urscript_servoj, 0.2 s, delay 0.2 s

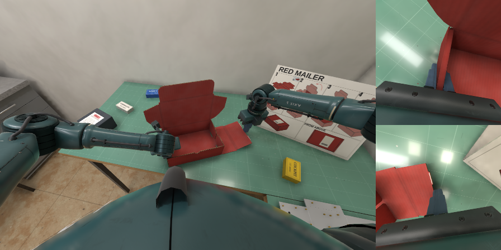R joints 74 51 -94 81 -99 73 -158, 505 -324 38, 0 -1 -100, 18 -98 1, 0. L joints 71 22 -108 107 34 -81 109, 445 65 24, 51 9 -85, 18 -98 0, 9. Torso joints 426. Base. Head -5 49. Camera 106 -7 551, 66 -5 -75, -8 -100 0
servoj([1.2847, 0.8823, -1.6360, 1.4130, -1.7211, 1.2695, -2.7571]) # right
rq_move(255) # right
servoj([1.2413, 0.3917, -1.8785, 1.8613, 0.5943, -1.4086, 1.8961]) # left
rq_move(234) # left
set_torso([0.426])
set_base([0.000, 0.000, 0.0000])
set_head([-0.0815, 0.8500])

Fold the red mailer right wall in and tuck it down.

servoj([1.3363, 0.8744, -1.6152, 1.5096, -1.7049, 1.3435, -2.6706]) # right
servoj([1.2302, 0.3828, -1.8884, 1.8503, 0.5657, -1.4085, 1.9153]) # left
rq_move(245) # left
set_base([0.000, 0.000, -0.0004])
set_head([-0.0804, 0.8499])
